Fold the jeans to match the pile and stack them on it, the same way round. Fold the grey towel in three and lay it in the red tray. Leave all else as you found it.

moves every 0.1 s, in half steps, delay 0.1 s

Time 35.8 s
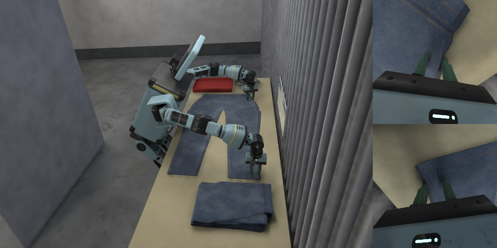C533 R570782540500600500402500521033e498702554 L604782754500600499599500514034e532716780

R492508500 L492508500
R492508500500500500494 L494508499502500500493
R490508502 L492508500
R492508502500500500494 L494508501500500500494
R492508502 L492508502500500500500
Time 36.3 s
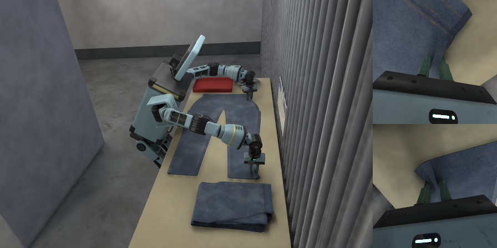C533 R568782540500600500402500521015e496700551 L602782754500600500599500514016e530716782

R492508500500500500492 L492508502500500500492
R488508500500500500492 L490508500500500500492
R490510500 L492508500
R494508499
hold
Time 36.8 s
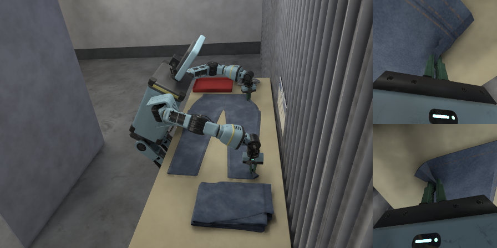C533 R566782540501600500402501521007e494699550 L600782754501600499599499513006e529716784

R496510499
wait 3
R496500499 L496502501502502502500
R494490499501500504500 L496492501502506502500
R492474500 L495480503500506502495
R490460502500500500495 L493468504500506500500
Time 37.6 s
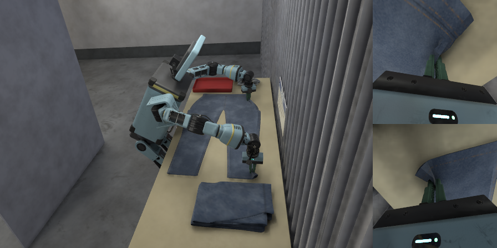C533 R566781540500600500402500521006e494698550 L600781754500600500599500511005e529716784

R488454500 L492464502500506500500
R488456500 L492464502
R488458502500500502500 L492464502500504500500
R488458502 L491464504500506502500
R484458503 L491466504500506502500
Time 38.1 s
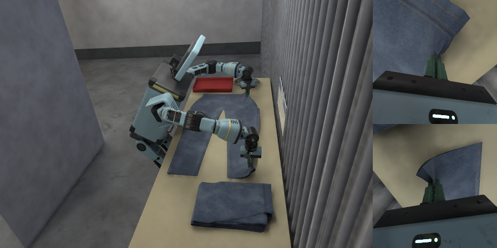C533 R562768541499600500402499521004e488690547 L597771754500600500600500506004e527712787

R482458502 L488468502500508500500
R480460502 L483468505502508500500
R478462502 L481468506502508500500
R474462503 L481470506500508500500
R472464504 L479472506500508500500
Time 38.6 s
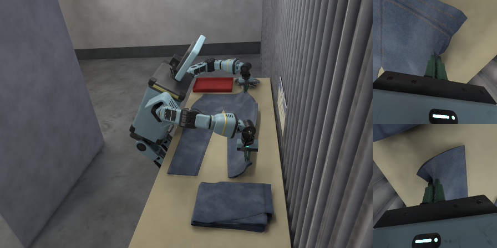C533 R558758542500600500402499521004e483685545 L593763755500600500600500500004e524710790

R473464505 L477470507500508500500e483484518
R473464505 L475470507502508500500
R470464504 L475472507502506500500
R470464504 L477472507500506500500
R470466504 L475474507500506502500
